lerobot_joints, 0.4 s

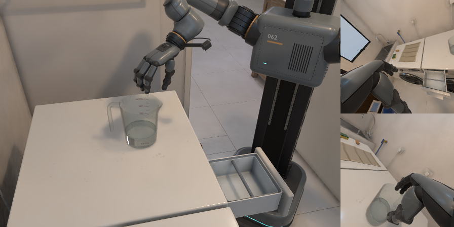R joints 118 88 -105 106 -111 59 -115, 621 -268 292, 27 -8 -96, 92 -27 29, 61, tips 16 8 123, 27 85 125, 6 85 124, -16 85 121. L joints 135 81 -83 84 -75 98 -147, 472 187 548, 0 0 -100, -100 0 0, 96, tips 17 13 122, 29 -106 123, 6 -107 125, -18 -107 121. Torso joints 526. Camera 1290 203 760, -70 -43 -57, -53 85 1
{"right_j1.pos": 118.3, "right_j2.pos": 88.3, "right_j3.pos": -104.7, "right_j4.pos": 105.7, "right_j5.pos": -110.9, "right_j6.pos": 59.4, "right_j7.pos": -114.5, "right_grip.pos": 63, "right_thumb_x.pos": 16.4, "right_thumb_y.pos": 8.0, "right_thumb_z.pos": 123.3, "right_index_x.pos": 27.0, "right_index_y.pos": 84.8, "right_index_z.pos": 124.9, "right_middle_x.pos": 5.6, "right_middle_y.pos": 85.3, "right_middle_z.pos": 124.4, "right_ring_x.pos": -16.0, "right_ring_y.pos": 85.2, "right_ring_z.pos": 120.8, "left_j1.pos": 135.0, "left_j2.pos": 81.3, "left_j3.pos": -83.2, "left_j4.pos": 84.2, "left_j5.pos": -75.5, "left_j6.pos": 98.0, "left_j7.pos": -146.5, "left_grip.pos": 100, "left_thumb_x.pos": 16.9, "left_thumb_y.pos": 12.7, "left_thumb_z.pos": 122.0, "left_index_x.pos": 29.1, "left_index_y.pos": -106.0, "left_index_z.pos": 123.5, "left_middle_x.pos": 5.6, "left_middle_y.pos": -106.9, "left_middle_z.pos": 124.6, "left_ring_x.pos": -18.0, "left_ring_y.pos": -107.0, "left_ring_z.pos": 121.0, "t1.pos": 526.5}

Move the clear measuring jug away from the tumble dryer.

{"right_j1.pos": 116.7, "right_j2.pos": 87.7, "right_j3.pos": -105.1, "right_j4.pos": 105.7, "right_j5.pos": -112.5, "right_j6.pos": 58.2, "right_j7.pos": -112.9, "right_grip.pos": 52, "right_thumb_x.pos": 16.4, "right_thumb_y.pos": 14.0, "right_thumb_z.pos": 123.3, "right_index_x.pos": 27.0, "right_index_y.pos": 80.8, "right_index_z.pos": 124.9, "right_middle_x.pos": 5.6, "right_middle_y.pos": 80.3, "right_middle_z.pos": 124.4, "right_ring_x.pos": -16.0, "right_ring_y.pos": 80.2, "right_ring_z.pos": 120.8, "left_j1.pos": 134.9, "left_j2.pos": 81.2, "left_j3.pos": -83.2, "left_j4.pos": 84.1, "left_j5.pos": -75.5, "left_j6.pos": 98.0, "left_j7.pos": -146.6, "left_grip.pos": 100, "left_thumb_x.pos": 16.9, "left_thumb_y.pos": 12.7, "left_thumb_z.pos": 122.0, "left_index_x.pos": 29.1, "left_index_y.pos": -106.0, "left_index_z.pos": 123.5, "left_middle_x.pos": 5.6, "left_middle_y.pos": -106.9, "left_middle_z.pos": 124.6, "left_ring_x.pos": -18.0, "left_ring_y.pos": -107.0, "left_ring_z.pos": 121.0, "t1.pos": 526.4}
